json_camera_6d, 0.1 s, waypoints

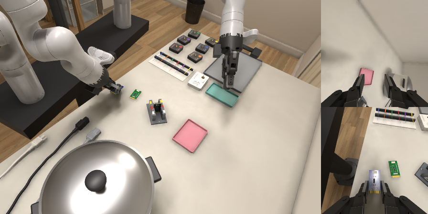R -178 -73 747, 22 22 95, 87 40 -29, 27. L 222 -83 655, -8 100 -5, -11 -6 -99, 45. Camera 603, 10 -62 -78
{"right": {"position": [-0.178, -0.073, 0.747], "rotation": [0.447, -0.888, 0.105, 0.868, 0.402, -0.292], "gripper": 0.027}, "left": {"position": [0.222, -0.083, 0.655], "rotation": [0.991, 0.071, -0.111, -0.107, -0.059, -0.992], "gripper": 0.045}}

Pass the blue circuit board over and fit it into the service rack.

{"right": {"position": [-0.115, -0.074, 0.714], "rotation": [0.436, -0.885, 0.162, 0.838, 0.334, -0.432], "gripper": 0.000}, "left": {"position": [0.222, -0.082, 0.656], "rotation": [0.995, 0.096, 0.014, 0.020, -0.064, -0.998], "gripper": 0.045}}
